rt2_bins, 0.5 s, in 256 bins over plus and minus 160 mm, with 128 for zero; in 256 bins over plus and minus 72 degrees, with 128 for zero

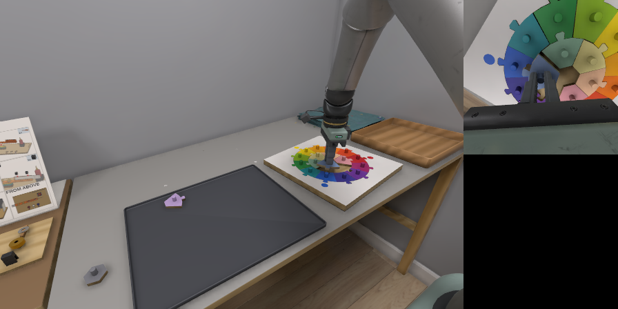R 507 -234 60, 0 0 -100, 81 -59 0, 11. Base. Camera 95 323 437, 79 -39 -47, -47 -88 -7

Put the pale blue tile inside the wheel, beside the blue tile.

0 129 126 122 129 128 127 255 128 128 128
